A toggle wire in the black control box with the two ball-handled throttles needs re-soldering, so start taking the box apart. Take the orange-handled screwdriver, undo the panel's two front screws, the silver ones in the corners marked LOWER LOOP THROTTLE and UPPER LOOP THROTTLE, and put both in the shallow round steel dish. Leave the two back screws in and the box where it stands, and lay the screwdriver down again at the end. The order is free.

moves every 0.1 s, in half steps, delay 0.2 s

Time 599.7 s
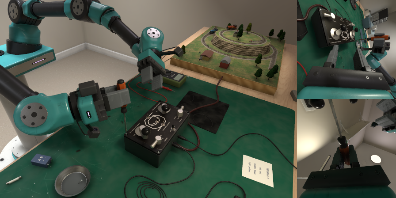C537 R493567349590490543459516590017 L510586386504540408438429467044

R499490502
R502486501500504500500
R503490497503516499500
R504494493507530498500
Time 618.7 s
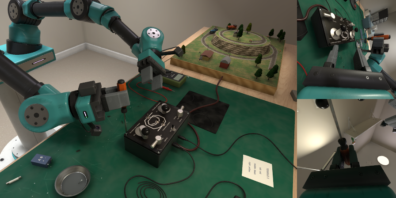C537 R493568347595485528474513596017 L510586386504540408438429467044

R496510505493474502500
R497502503496486501500
R499488502
R500486500501506498500
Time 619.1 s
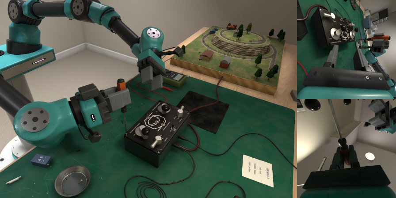C537 R493568349586490550452517586017 L510586386504540408438429467044

R503492499504518499500
R504494495507530498500
R505496491508542496500
R504500489508548496500
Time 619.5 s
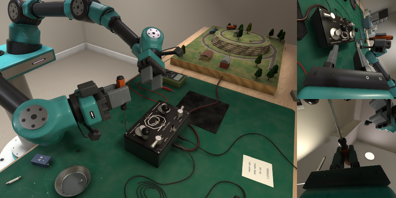C537 R493565348591486539463516592017 L510586386503540408438429467044

R503500490509550499500
R502500488509550497500
R500498487509552497500
R500500487509552497500
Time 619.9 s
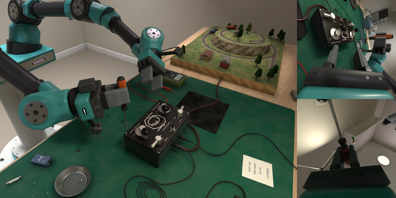C537 R493565346598482504498510599017 L510586386503540408438429467044

R499498489509552497500
R497500489512554495500
R497498489512556495500
R495500488510556495500
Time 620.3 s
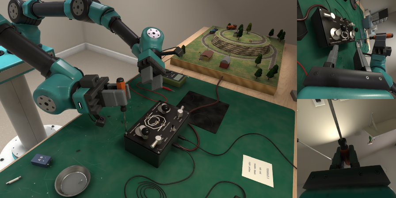C537 R493565343593480469532503595017 L510586386503540408438429467044

R493500489510556495500
R493502489513560493500
R490502491513562493500
R490504493511562493500
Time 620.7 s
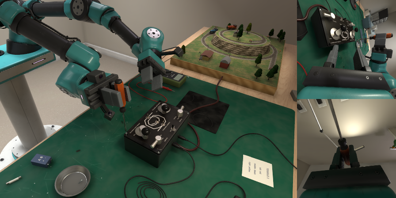C537 R491565341571481433568495573017 L510586386503540408438429467044

R489504495511558493500
R489506495510550495500
R492506498508534496500
R496514501503516499500
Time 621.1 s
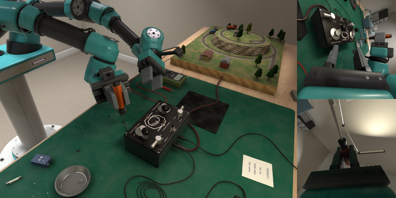C537 R489566339534485407592486536017 L510586386504540408438429467044

R498514499
R501512498
hold
hold
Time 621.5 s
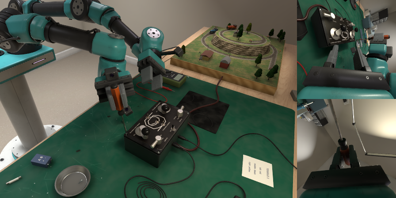C537 R488568339523487404595484525017 L510586386503540408438429467044

R503510503497486501500
R507510504493472502500
R509510505492460504500
R511510505491448508500
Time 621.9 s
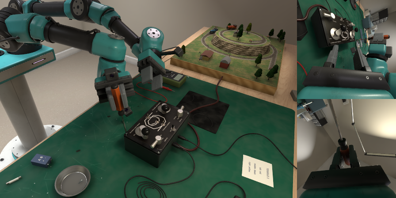C537 R488568339530485406594485532017 L510586386503540408438429467044

R512510508489440507500
R512510508489436507500
R510510509489436509500
R509510511489438509500
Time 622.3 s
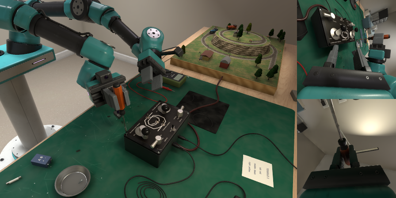C537 R491567341563480425575491566017 L510586386503540408438429467044

R507510513489440509500
R505510512489444509500
R505510512489446507500
R503512511489446507500
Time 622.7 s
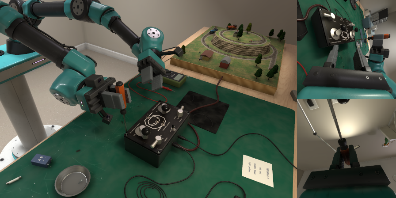C537 R493567343590478462539501592017 L510586386503540408438429467044

R500512513489446507500
R500512513489446507500
R498512512489446507500
R496510511490448505500
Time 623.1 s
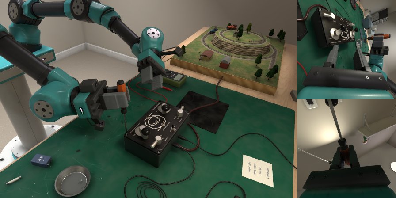C537 R493568346598481501501509600017 L510586386504540408438429467044

R496512511490452505500
R497510510490456505500
R496512507492466504500
R496512505495478503500
